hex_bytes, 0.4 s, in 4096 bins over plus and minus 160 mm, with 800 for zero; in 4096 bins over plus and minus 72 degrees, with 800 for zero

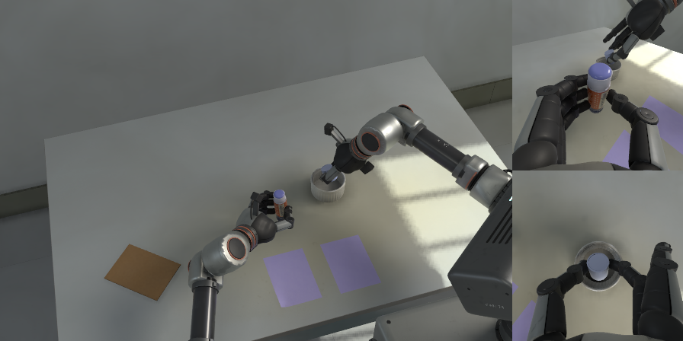R 124 1230 1100, -44 85 30, 56 0 83, 23, tips 0 -20 144, 23 88 141, 0 21 146, -23 88 141. L -5 1201 965, 49 34 80, 85 0 -52, 24, tips 0 21 144, 23 -18 146, 0 -21 146, -23 -17 146. Camera 2005, -4 74 67, 100 5 0

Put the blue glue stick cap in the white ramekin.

7797FE8D5800800800EEC800800800800800800800800800800800800800800800800800800EDD800800800800800800800800800800800800
